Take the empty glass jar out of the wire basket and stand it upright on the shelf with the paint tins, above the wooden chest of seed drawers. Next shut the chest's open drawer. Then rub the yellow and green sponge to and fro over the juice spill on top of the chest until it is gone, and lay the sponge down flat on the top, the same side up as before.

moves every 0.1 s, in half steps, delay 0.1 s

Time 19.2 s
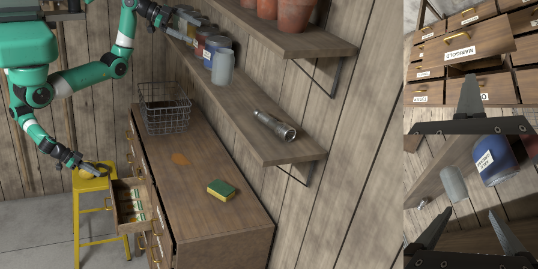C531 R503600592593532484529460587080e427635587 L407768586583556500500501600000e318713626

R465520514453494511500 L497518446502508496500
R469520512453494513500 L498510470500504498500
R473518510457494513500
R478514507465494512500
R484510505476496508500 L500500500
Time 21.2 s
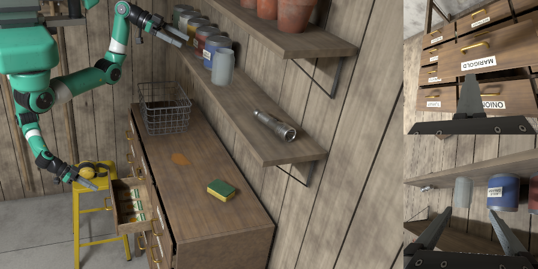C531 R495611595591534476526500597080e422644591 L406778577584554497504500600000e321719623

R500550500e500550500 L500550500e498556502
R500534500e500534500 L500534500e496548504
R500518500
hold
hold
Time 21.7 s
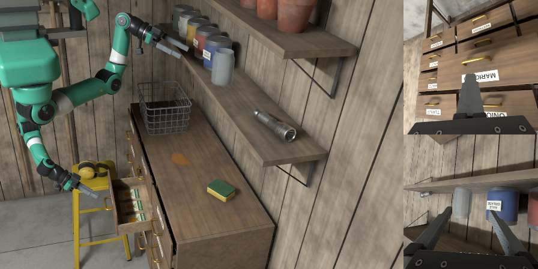C531 R495621595591534475526500597080e422653591 L406787577584554497504500600000e321730624

hold
R485526511494504500500 L522510507
R467552522488506501500 L545516511
R452586529480510501500 L561516518
R450608525474514502500 L565512520
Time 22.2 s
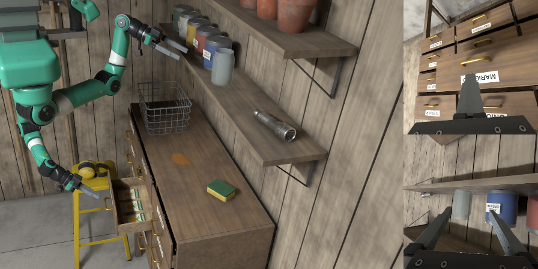C531 R492625597590533473528504596080e419659594 L410789578584554497504500600000e322730621

R468624506470516508500 L559506520
R495632482469518514500 L555502519
R529626458475516520500 L566500522
R556618440482514525500 L582500527
R577604427490512527500 L604500533
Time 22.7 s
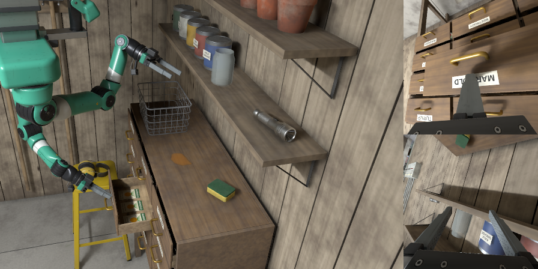C531 R489650596584533457536524590080e417676591 L422790581584555496504500600000e327730616

R585596420496510526500 L613500537
R587590414502508526500 L611498537
R585586412506508524500 L606498535
R582586409510508523500 L590498530
R578586409513508521500 L574498525
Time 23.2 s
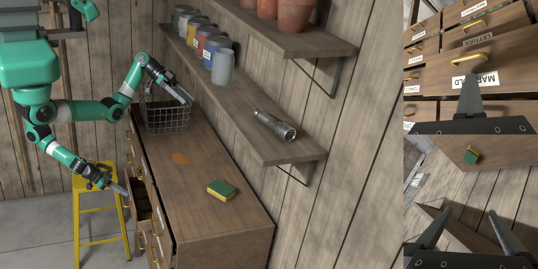C531 R506669579574546451537532587080e429680579 L442790588584555496505500600000e342728610

R574590407515508519500 L555498519
R570594407517508515500 L541498513
R564598408521508513500 L531498510
R558602410525508510500 L522498507
R553610416526510506500 L518498507
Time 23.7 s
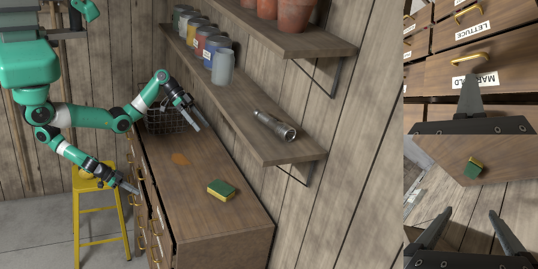C531 R520687560565560453539526588080e437684564 L451790591584555496504500600000e349726609

R545616423528510502500 L516498505
R538624429530512500500 L516498505
R530626440532512496500 L514498505
R521616455530512494500 L514498505
R512598471524510494500 L514498505
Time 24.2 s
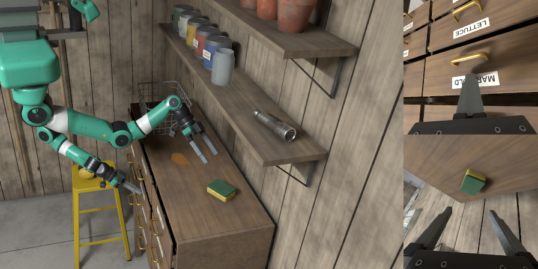C531 R527709547561568460545511589080e438691554 L453790591584555496504500600000e351725609

R505564484516506495500 L516498505
L514498505
L512498503
hold
hold
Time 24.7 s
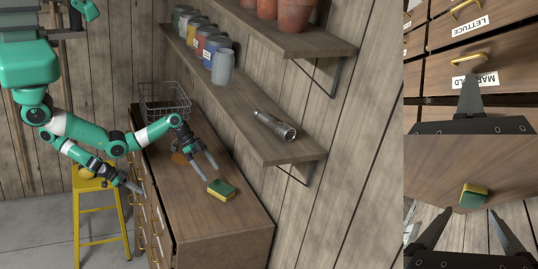C531 R528722543562571465549500587080e436697549 L454790592584555496504500600000e353725609

hold
hold
hold
R504498502
hold
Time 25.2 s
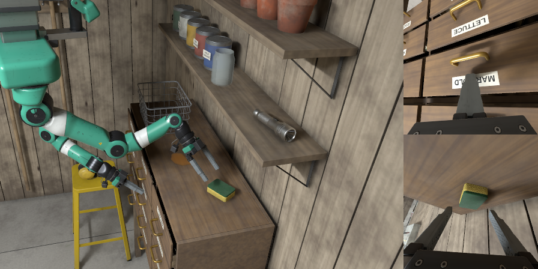C531 R528722543562571465549500587080e436697549 L455790592584555496504500600000e353725609

hold
R502498502
hold
hold
L508498501
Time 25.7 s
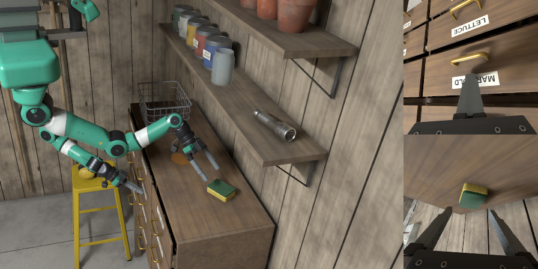C531 R528722543562571465549500587080e436697549 L455790592584555496504500600000e353725609

L510498503
L512498503
L514498505
L516496505
L504498502
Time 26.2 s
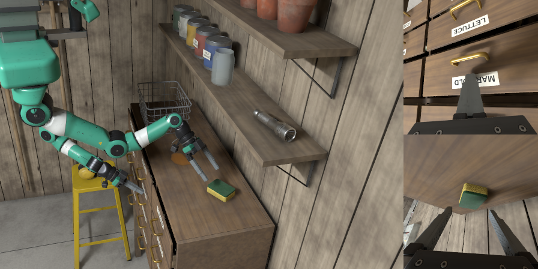C531 R528722543562571465549500587080e436697549 L455790592584555496504500600000e353724609

hold
hold
hold
hold
hold
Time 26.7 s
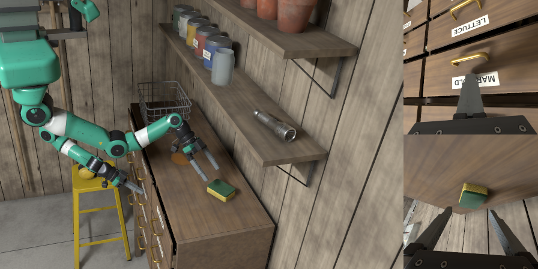C531 R529722543562571465549500587080e436697549 L455790592584555496504500600000e353725609

R518514493498502496500 L474494496
R535528482496506494500 L443490490
R546542475495508492500 L411488494
R546550473495508490500 L394490501
R539550477 L392488511
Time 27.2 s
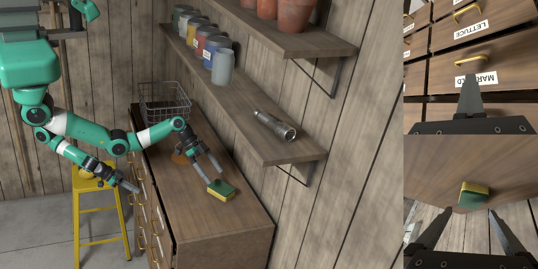C531 R534726540562568462552501586080e438694548 L446789591584555497504500600000e340728612

R531548484498504494500 L399488514
R521542489 L427492511
R516536493
R508524495 L486498503
hold
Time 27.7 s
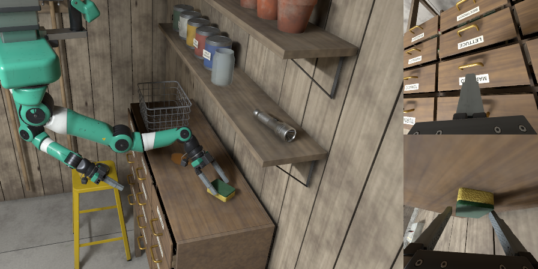C531 R539734537563566459554500584080e441690548 L431788593584554496504500600000e327730616

hold
R500502500500500500496
hold
R500500500
R500500500500500500496
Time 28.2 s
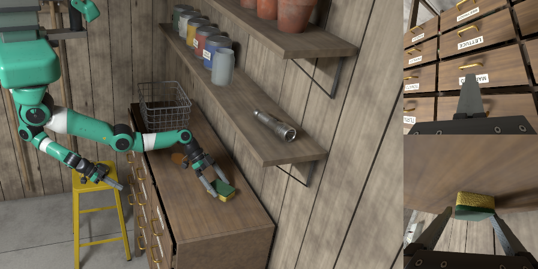C531 R539736537564566459554500584076e441689548 L430787593584554497504500600000e326730617

hold
R500500500500500500496
hold
R500500500500500500496
hold
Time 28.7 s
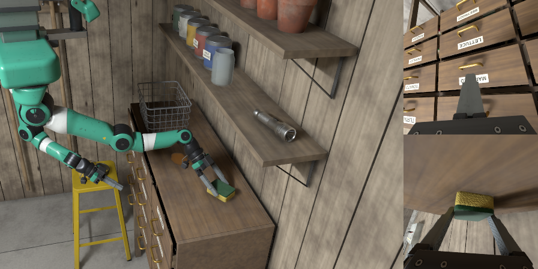C531 R539736537564566459554500584069e441689548 L430787593584554497504500600000e326730617

R500500500500500500496
hold
R500500500500500500496
hold
R500500500500500500497
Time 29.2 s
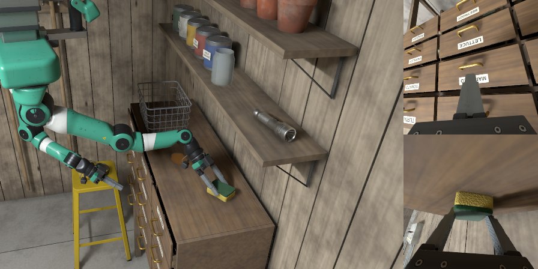C531 R539735537564565459554500584059e441689548 L430787593584554497504500600000e326730617

hold
hold
hold
hold
hold
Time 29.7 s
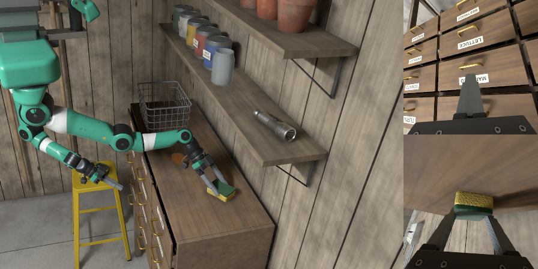C531 R539735537564565459554500584057e441689548 L430787593584554497504500600000e326730617

hold
R498502498
hold
hold
hold
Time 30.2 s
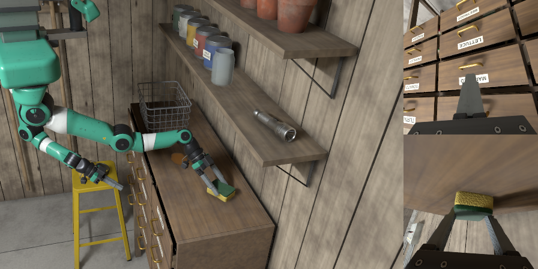C531 R539736537564565459554500584057e441690548 L430787593584554497504500600000e326730617

hold
R496476504500498500496 L500500500502500500540
R491454513 L500500500502500500540
R472446538500494500496 L500500500500500500540
R452456567500488500500 L500500500500500500540
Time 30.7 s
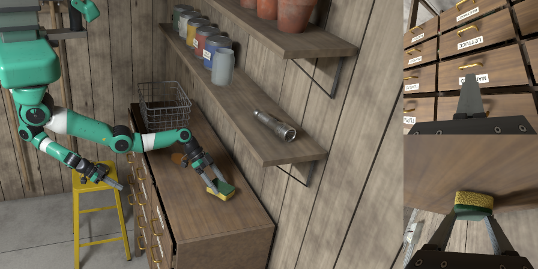C531 R538733537564565460553500585055e440691548 L430787593584554497504500600000e326730617

R432476593500484500496 L498500500500500500540
R421490605500482500500 L498500500500500500540
R417498612500482500496 L500500500500500500537
R417502614500482500500
R417502614500482500496
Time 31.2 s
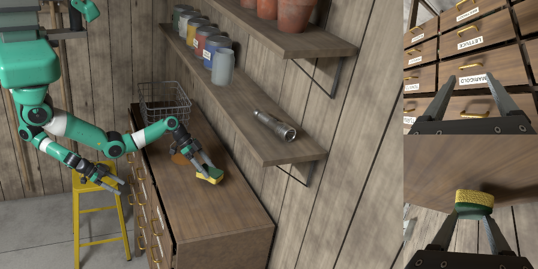C531 R525727556568565467544500590049e428704555 L430788593584554497504500600079e326730617

R417504614500482500500
R415504614500480500496
R415504614500480500500
R415504616500480500496
R417502616500482502500
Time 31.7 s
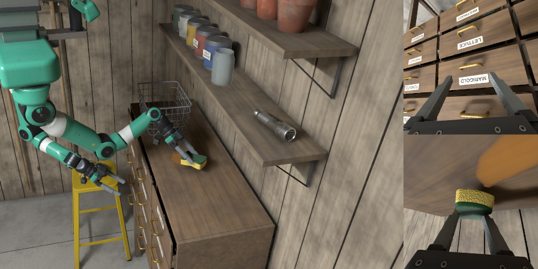C531 R508728579572565476531500595043e417709562 L430788593584554497504500600080e326730617

R417502614500482502500
R421504609500482500496
R434514590500484500500
R450524565500488500500
R472522538
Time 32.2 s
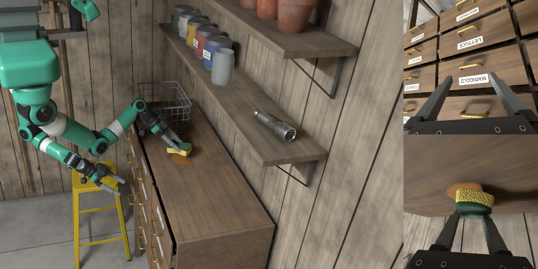C531 R493729600574565485520500598042e409710569 L430788593584554497504500600080e326730617

R487514517500496500496
hold
hold
R500500500
R500500500500500502496
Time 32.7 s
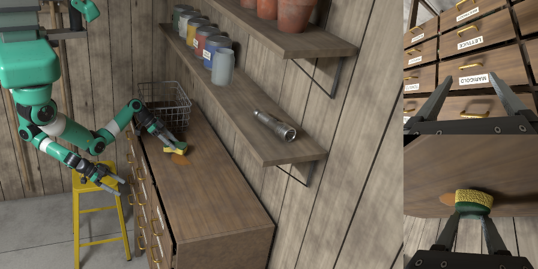C531 R491731604575565487517500598040e408711569 L430788593584554497504500600080e326730617

hold
hold
hold
R500510498500500500496
R500522496
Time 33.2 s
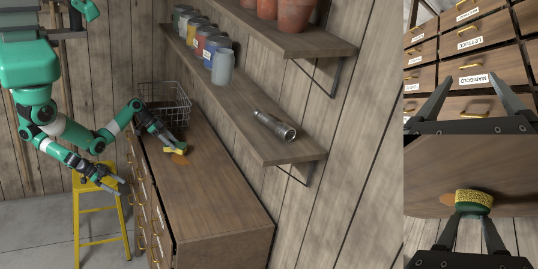C531 R491731604574566487517500598038e408711569 L430788593584554497504500600080e326730617

R500532494502502498500
R502532494
R516524493502500500496
R536516492500500500500
R561510486
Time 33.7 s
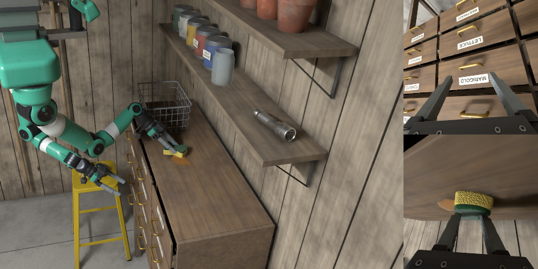C531 R492736603575565487518499598037e408712568 L430788593584554497504500600080e326730617

R579508483
R581506483
R569506486
R531506488
R491504489
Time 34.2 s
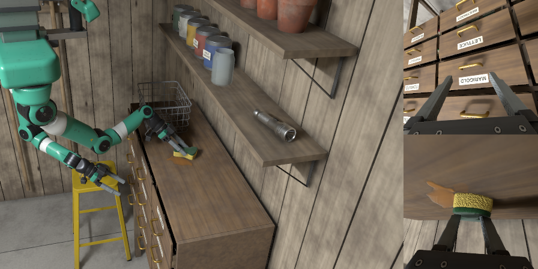C531 R505736600575565487518499598037e416707568 L430788593584554497504500600080e326730617

R449506489
R425506487
R417508489
R427508489
R465508486
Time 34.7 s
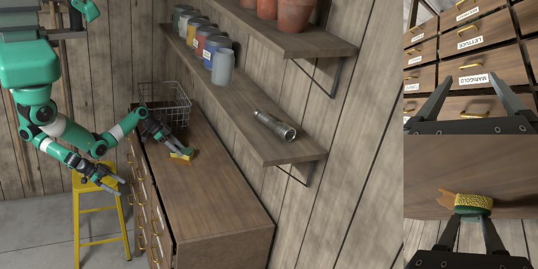C531 R497736599575564487518499598037e410712566 L431788593584554497504500600080e326730617

R505508480
R544506471
R568506462
R576506459
R564506464
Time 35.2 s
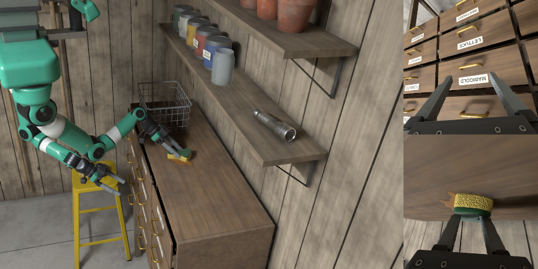C531 R499736594575565487518499598037e411713563 L430788593584554497504500600080e326730617

R526504474
R487504481
R447506485
R421506487
R415508489
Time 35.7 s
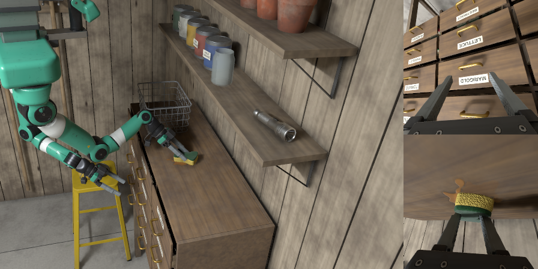C531 R501736590575565487518499598037e409715561 L431787593584554497504500600080e326730617

R425508489
R463508486
R505508480
R544508469
R570506461
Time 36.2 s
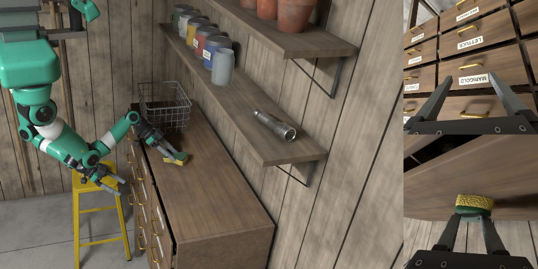C531 R492736588575565487518499598037e406718558 L430788593584554497504500600080e326730617

R576504459
R566504466
R529506478
R490506493
R450506503
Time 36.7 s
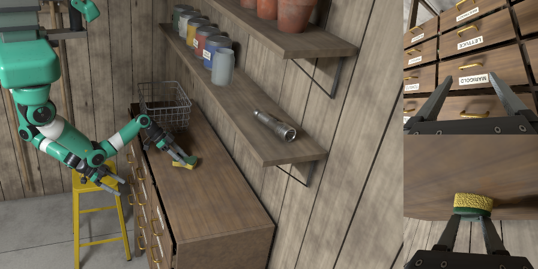C531 R503736582575565487518499598037e411716557 L430788593584554497504500600080e326730617

R424506509
R419506511
R427504511
R456482505
R490462495
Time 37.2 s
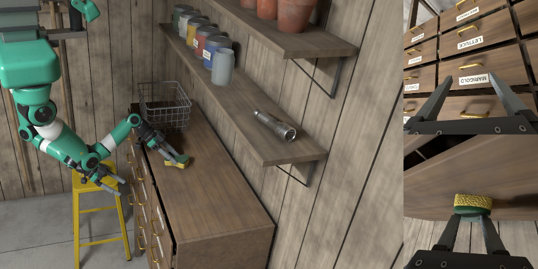C531 R491736584575564487518499598037e403720556 L431788593584554497504500600080e326730617

R539458479
R582466463500500502506
R611480453
R621492448500500500500
R613504451500500498506
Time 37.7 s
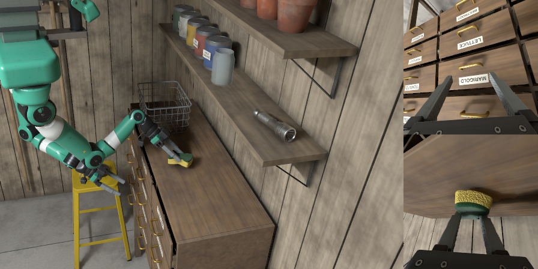C531 R502730579574566487518500598036e414715556 L430787593584554497504500600080e326730617

R594518458
R562528472500500498506
R535534484
R514528495
hold
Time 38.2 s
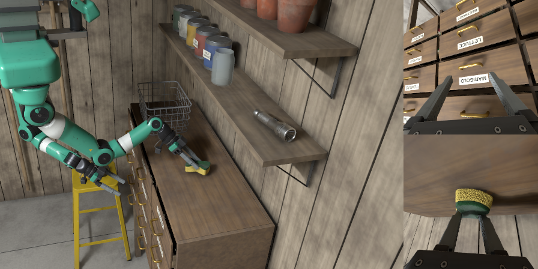C531 R517734572574565486518500598034e420712554 L430788593584554497504500600080e326730617

hold
hold
hold
R498504500500500502540
R498504500500500502540
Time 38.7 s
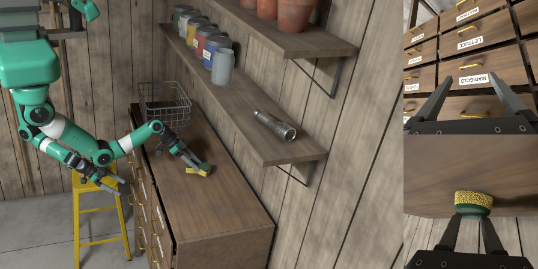C531 R517735572575565486518500598034e420712554 L430788593584554497504500600080e326730617

R498504500500500502540
R500502500500500500528
hold
hold
R498496500
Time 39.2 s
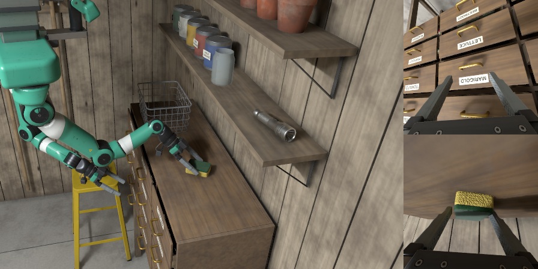C531 R517735572574565486518500598080e420712554 L430788593584554497504500600080e326730617

R488478503500500498500
R476458504500500494500
R460436507497498490500
R444424510497500488500
R431418512497500486500
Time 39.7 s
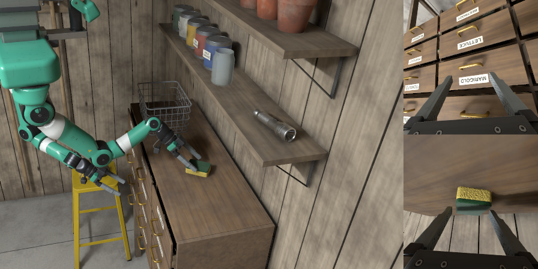C531 R514730572576564486518499598080e418713554 L430788593584554497504500600080e326730617

R423422513497500484500
R429432511497500486500
R440446508497500488500
R462466504
R480482503
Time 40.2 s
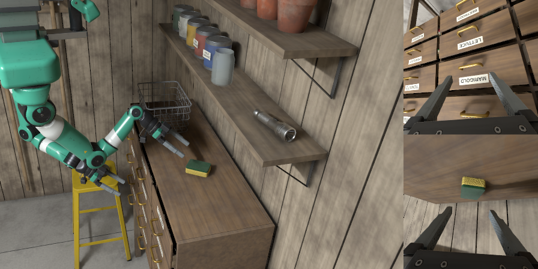C531 R499715575582555486517500599080e410717556 L430788593584554497504500600080e326730617

hold
hold
hold
hold
hold
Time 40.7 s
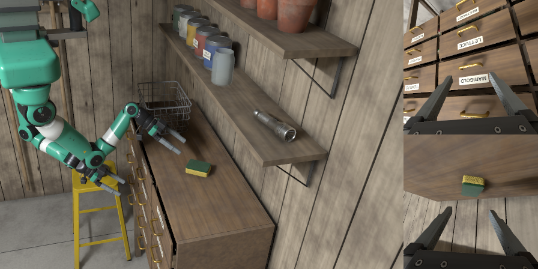C531 R498713575583555485517500598080e410717557 L430788593584554497504500600080e326730617

hold
hold
hold
hold
hold
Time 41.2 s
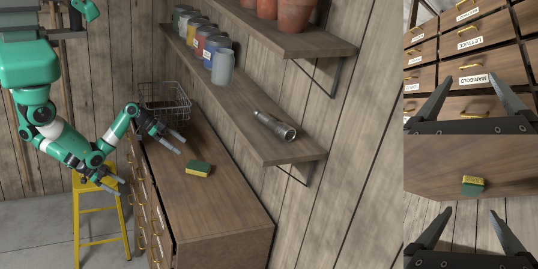C531 R498713575583555485517500598080e410717557 L430788593584554497504500600080e326730617

hold
hold
hold
hold
hold
